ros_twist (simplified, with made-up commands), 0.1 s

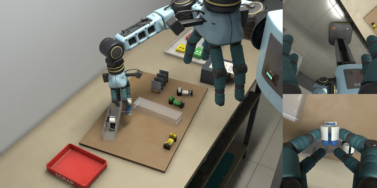R 470 -397 122, -12 9 -99, 40 91 4, 24, tips 19 -20 131, 19 20 131, -19 15 130, -19 -15 130. L 462 197 635, 0 0 -100, 0 -100 0, 112, tips 19 66 131, 19 -66 131, -19 -66 131, -19 66 131. Base. Camera 766 705 1040, -25 -75 -61, -95 32 0

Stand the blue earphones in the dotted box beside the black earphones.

right_twist: {linear: {x: -0.013, y: -0.004, z: -0.117}, angular: {x: 0.00, y: 0.00, z: 0.00}}
right_gripper: {position: 0.009}
right_thumb: {thumb_x: 0.000, thumb_y: 0.000, thumb_z: 0.000}
right_index: {index_x: 0.000, index_y: 0.000, index_z: 0.000}
right_middle: {middle_x: 0.000, middle_y: 0.000, middle_z: 0.000}
right_ring: {ring_x: 0.000, ring_y: 0.000, ring_z: 0.000}
left_twist: {linear: {x: 0.000, y: 0.000, z: 0.000}, angular: {x: 0.00, y: 0.00, z: 0.00}}
left_gripper: {position: 0.112}
left_thumb: {thumb_x: 0.000, thumb_y: 0.000, thumb_z: 0.000}
left_index: {index_x: 0.000, index_y: 0.000, index_z: 0.000}
left_middle: {middle_x: 0.000, middle_y: 0.000, middle_z: 0.000}
left_ring: {ring_x: 0.000, ring_y: 0.000, ring_z: 0.000}
cmd_vel: {linear: {x: 0.000, y: 0.000}, angular: {z: 0.00}}
